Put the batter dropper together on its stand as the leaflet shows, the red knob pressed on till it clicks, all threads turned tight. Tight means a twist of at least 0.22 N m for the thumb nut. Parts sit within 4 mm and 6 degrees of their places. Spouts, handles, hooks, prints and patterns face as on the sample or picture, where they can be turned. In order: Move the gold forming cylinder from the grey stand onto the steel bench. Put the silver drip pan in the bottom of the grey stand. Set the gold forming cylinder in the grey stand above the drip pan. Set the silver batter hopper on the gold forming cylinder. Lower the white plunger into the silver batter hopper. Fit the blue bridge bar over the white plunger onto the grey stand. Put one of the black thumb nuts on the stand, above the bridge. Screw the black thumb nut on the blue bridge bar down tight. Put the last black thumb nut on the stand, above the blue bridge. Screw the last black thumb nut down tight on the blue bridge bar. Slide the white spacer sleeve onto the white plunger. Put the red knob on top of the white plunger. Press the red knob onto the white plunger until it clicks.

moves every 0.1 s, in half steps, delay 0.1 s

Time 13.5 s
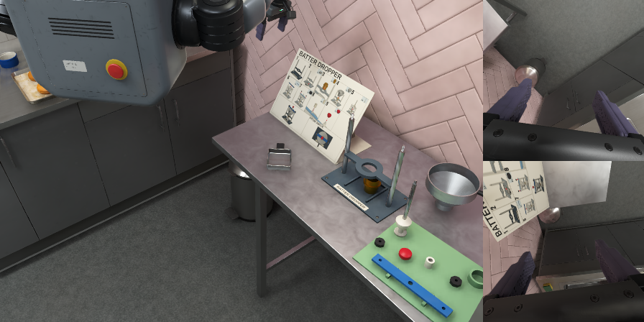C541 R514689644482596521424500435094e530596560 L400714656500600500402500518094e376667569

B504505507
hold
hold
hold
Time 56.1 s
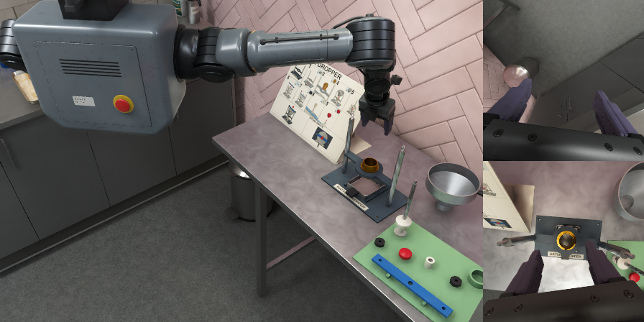C541 R599719542520595524577500437066e561612468 L395738657500600500401500516094e374692570

R502444502
R500470502
R500492500
hold
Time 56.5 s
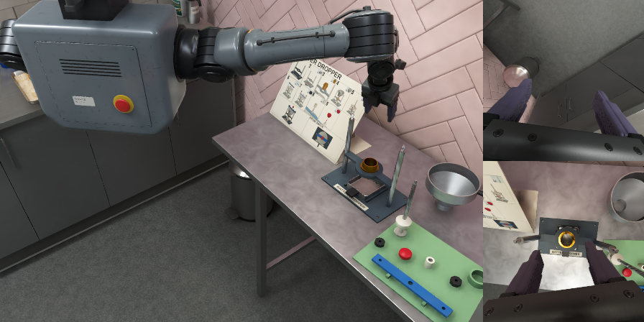C541 R599712542520595524577500437066e560609466 L395738657500600500401500516094e374692570

hold
hold
B495496504
B486489512
B476482521
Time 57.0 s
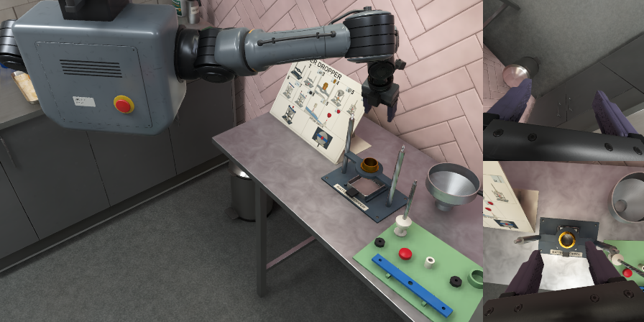C541 R600712543519595524578500438066e562609465 L394738655500600500401500515094e374691566

B467475529
B460469535
B455464540
B452461543
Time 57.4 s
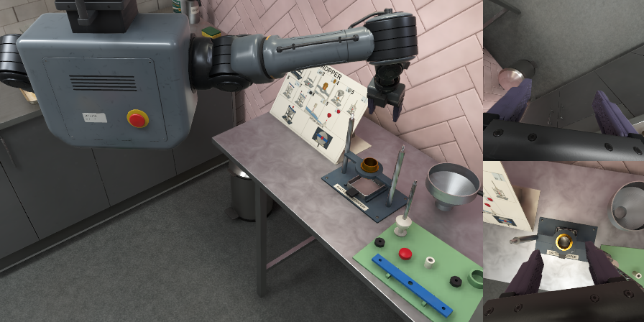C541 R604712542517595526584500446066e574609462 L388738632500600500400500505094e377692543

B451460544
B451460543
B454463541
B458467538
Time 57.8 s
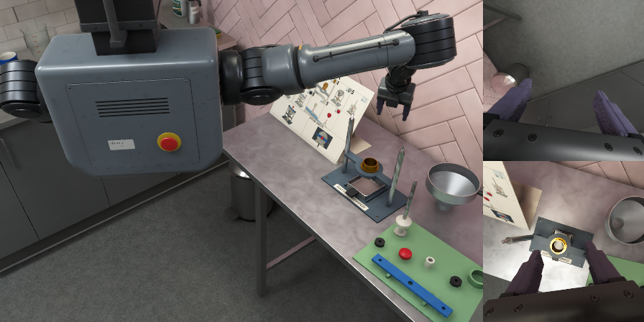C541 R611712542513595527591500458066e591609459 L384738603500600500400500491094e385692513

B465472532
B473478524
B481485516
B491493508
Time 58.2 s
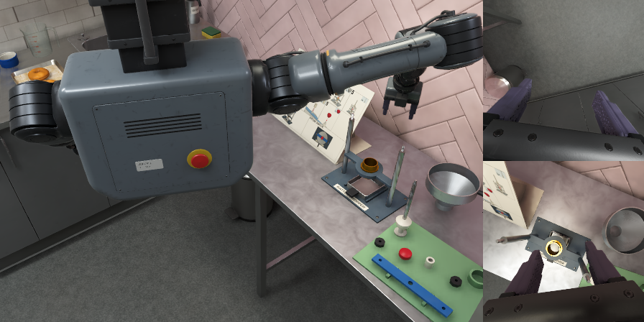C541 R614712543511595528594500465066e601609459 L384738586500600500401500484094e392692496

hold
hold
hold
hold
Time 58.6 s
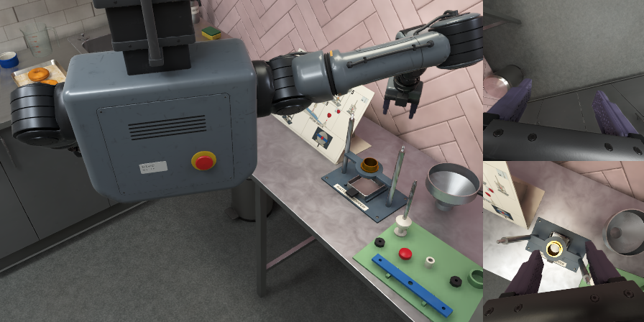C541 R614712544511595529594500465066e601609459 L383738586500600500401500483094e392692496

hold
R513518491496494502463
R529538482492488503500
R546558474490484503500
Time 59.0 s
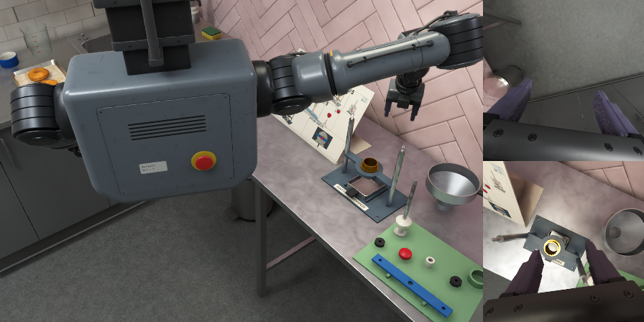C541 R617716542508596526595500470066e602610460 L383738586500600500401500483094e392692496

R555570464486480503500
R559576461486478503500
R559576461484478503500
R557578458484478501500
